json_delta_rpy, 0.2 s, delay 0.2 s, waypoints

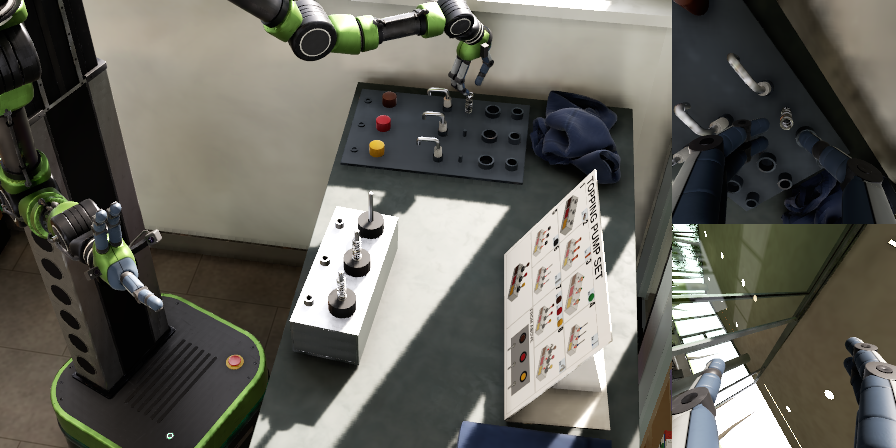R 491 -372 533, 68 -24 69, -65 24 72, 126, tips 0 -75 146, 12 74 147, -12 74 147. L 479 763 97, 0 -1 -100, 37 93 -1, 32, tips 0 25 145, 12 -24 147, -12 -24 147. Base. Camera 1275 -983 1551, -40 58 -71, 84 55 -3

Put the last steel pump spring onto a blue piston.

{"right": {"position": {"x": 0.1, "y": -1.2, "z": -0.4}, "rotation": {"roll": 0.2, "pitch": 0.1, "yaw": 0.1}, "thumb": {"thumb_x": 0.0, "thumb_y": 0.1, "thumb_z": 0.0}, "index": {"index_x": 0.0, "index_y": -0.1, "index_z": 0.0}, "middle": {"middle_x": 0.0, "middle_y": -0.1, "middle_z": 0.0}}, "left": {"position": {"x": -2.2, "y": 6.1, "z": -5.5}, "rotation": {"roll": 0.4, "pitch": -0.1, "yaw": -0.5}, "thumb": {"thumb_x": 0.0, "thumb_y": 0.4, "thumb_z": 0.0}, "index": {"index_x": 0.0, "index_y": -0.3, "index_z": 0.0}, "middle": {"middle_x": 0.0, "middle_y": -0.4, "middle_z": 0.0}}, "base": {"forward": 0.2, "left": -0.5, "turn_left": 0.0}}
